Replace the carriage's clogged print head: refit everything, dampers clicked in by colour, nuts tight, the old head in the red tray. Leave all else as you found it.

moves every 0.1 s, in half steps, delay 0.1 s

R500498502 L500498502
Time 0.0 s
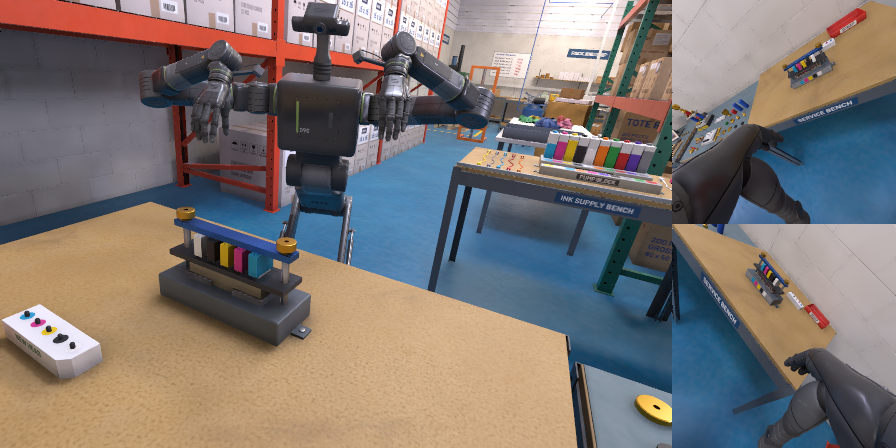C522 R426548516500600500491500400096t515488623i521606624m504606625r487607622l472604602e361527573 L535533498500600500509500600096t515512623i521394624m504394625r487393622l472396602e607517544

hold
Li501500500r500511501l500502501
Li502500500m501500500r500542494l502524507
Li502500500m502500500r502564467l506554496
Lr503552448l507561468
Lr502523455l504538454
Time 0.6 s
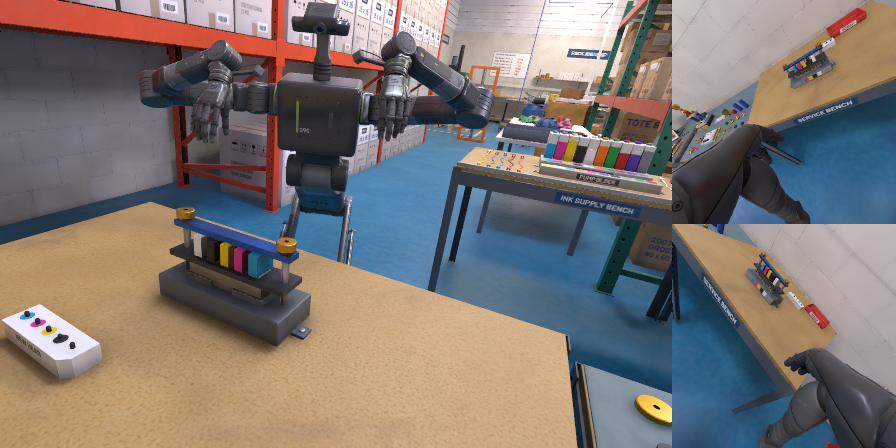C522 R426548516500600500491500400096t515488623i521606624m504606625r487607622l472604602e361527573 L535533498500600500509500600096t515512623i523394624m506394625r489457592l477449598e607517544

Lr501503476l502512463
Ll500500483
Lr500500497
Lr500500498
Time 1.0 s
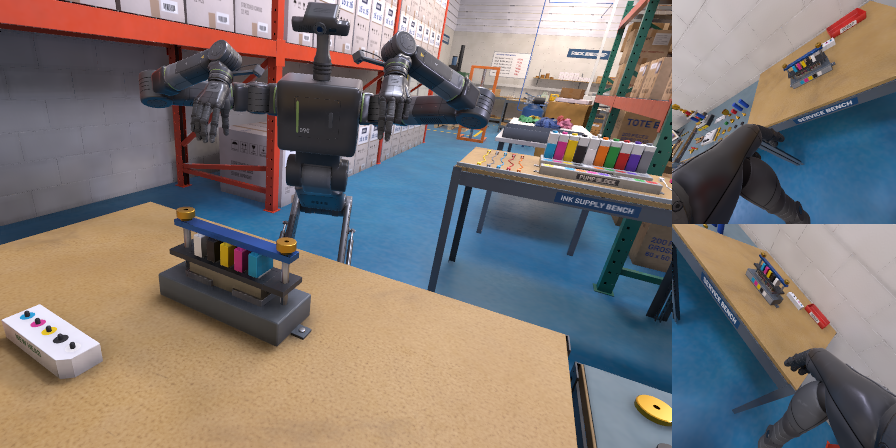C522 R426548516500600500491500400096t515488623i521606624m504606625r487607622l472604602e361527573 L535533498500600500509500600096t515512623i523394624m506394625r490460567l478461560e607517544

Ri501500500r500489501l500498501
Ri502500500m501500500r500458494l502476507
Rm502500500r502436467l506446496
Rm502500500r503449447l507439468
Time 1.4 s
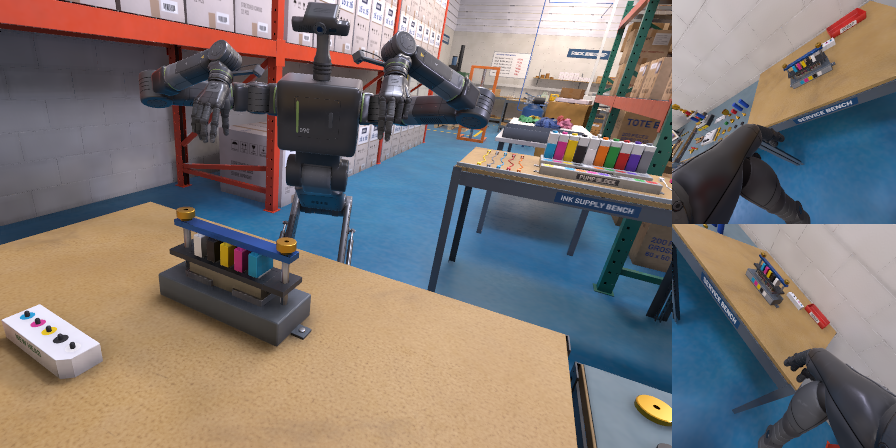C522 R426548516500600500491500400096t515488623i523605624m505606625r488563614l474578609e361527573 L535533498500600500509500600096t515512623i523394624m506394625r490460566l478461560e607517544

Ri501500500r502476456l504462454
Rl502488463
Rl500500483
Rr500501495l501500494
